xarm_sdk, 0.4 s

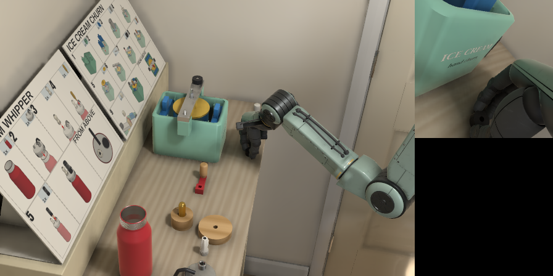R 559 -218 19, 0 0 -100, 59 -81 0, 20, tips 20 35 148, 31 74 150, 8 74 149, -13 49 75. Camera 185 1074 1068, 29 -74 -60, -92 -40 4
arm.set_servo_cartesian([559.0, -217.6, 18.6, 179.9, -0.2, 35.8])
arm.set_gripper_position(144)
arm.move_thumb(19.8, 35.5, 148.1)
arm.move_index(30.9, 73.8, 149.8)
arm.move_middle(8.0, 74.4, 149.5)
arm.move_ring(-13.4, 48.7, 75.2)

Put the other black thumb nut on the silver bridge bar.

arm.set_servo_cartesian([560.6, -216.5, 27.6, 179.9, -0.2, 37.1])
arm.set_gripper_position(36)
arm.move_thumb(20.9, 52.8, 142.8)
arm.move_index(29.7, 64.9, 147.5)
arm.move_middle(7.4, 65.6, 145.7)
arm.move_ring(-13.4, 49.2, 71.1)
